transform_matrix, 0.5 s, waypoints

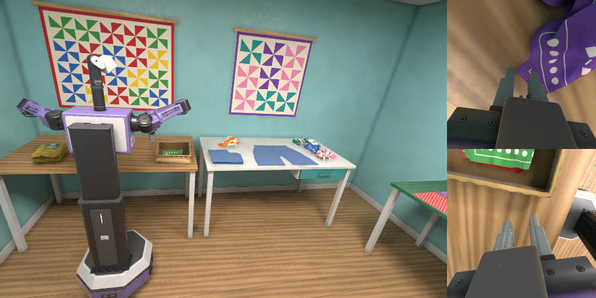R 418 -234 201, 13 -6 -99, -93 -36 -10, 27. L 430 298 35, 8 -6 -99, 73 -67 10, 24. Base. Camera -1305 -464 881, 90 -20 -39, -17 -98 9
right matrix: 0.351 -0.927 0.135 0.418 -0.930 -0.361 -0.060 -0.234 0.104 -0.104 -0.989 0.201; gripper: 0.027
left matrix: 0.675 0.734 0.079 0.430 0.738 -0.672 -0.063 0.298 0.007 0.101 -0.995 0.035; gripper: 0.024
base: 0.000 0.000 0.000

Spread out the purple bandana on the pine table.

right matrix: 0.351 -0.927 0.135 0.418 -0.931 -0.361 -0.060 -0.234 0.104 -0.104 -0.989 0.201
left matrix: 0.670 0.739 0.075 0.432 0.743 -0.666 -0.073 0.297 -0.005 0.104 -0.995 0.011
